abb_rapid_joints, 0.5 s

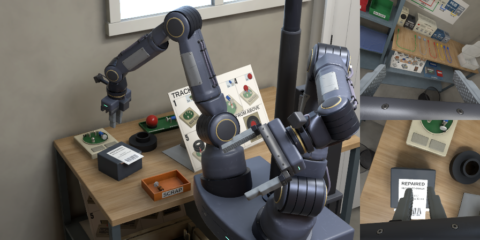R joints 5 10 -55 106 -15 42 14, 251 -574 188, -1 -22 -97, -88 -46 12, 23. L joints 60 -33 9 105 54 75 127, 347 332 520, 84 -29 -45, -10 -91 40, 110. Torso joints 589. Base. Camera 943 1181 1172, -42 -78 -46, -88 48 0
T_ROB_R: MoveAbsJ [4.9,9.9,-54.5,105.8,-15.1,41.6,14.0], vmax, fine, tool0;
T_ROB_R: g_MoveTo 22.7;
T_ROB_L: MoveAbsJ [60.0,-32.6,9.4,104.7,54.1,74.7,126.7], vmax, fine, tool0;
T_ROB_L: g_MoveTo 110.0;
Set_torso [588.9];
Set_base [0.0,0.0,0.0];

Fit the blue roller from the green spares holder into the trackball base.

T_ROB_R: MoveAbsJ [32.9,16.0,-44.8,90.3,2.3,42.6,-33.0], vmax, fine, tool0;
